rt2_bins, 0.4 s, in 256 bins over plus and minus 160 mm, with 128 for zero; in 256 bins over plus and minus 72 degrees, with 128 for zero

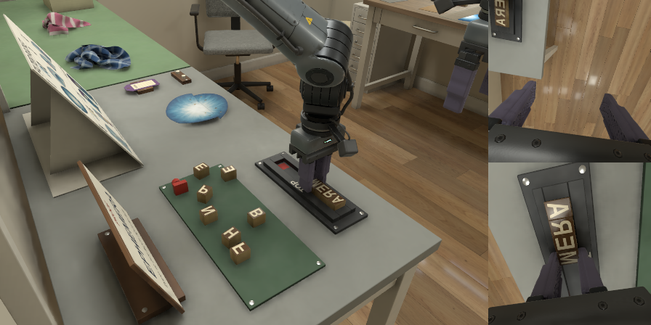R 314 -234 832, 0 1 -100, 0 -100 -1, 27. L 462 -38 1025, 0 0 -100, 0 100 0, 94. Camera 738 -671 1305, -68 44 -58, 55 84 0

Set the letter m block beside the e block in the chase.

0 128 128 129 128 128 128 155 128 128 128 128 128 128 0
